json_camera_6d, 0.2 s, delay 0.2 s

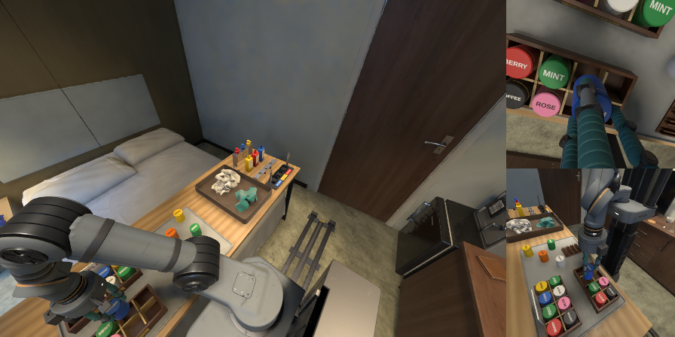R -490 483 588, 0 76 65, -40 -59 70, 50. Base. Camera 910, 0 -76 -65
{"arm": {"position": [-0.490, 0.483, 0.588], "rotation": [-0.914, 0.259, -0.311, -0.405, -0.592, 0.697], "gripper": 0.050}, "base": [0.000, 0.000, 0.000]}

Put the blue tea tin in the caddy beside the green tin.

{"arm": {"position": [-0.489, 0.495, 0.598], "rotation": [-0.916, 0.256, -0.308, -0.401, -0.593, 0.698], "gripper": 0.040}, "base": [0.000, 0.000, 0.000]}
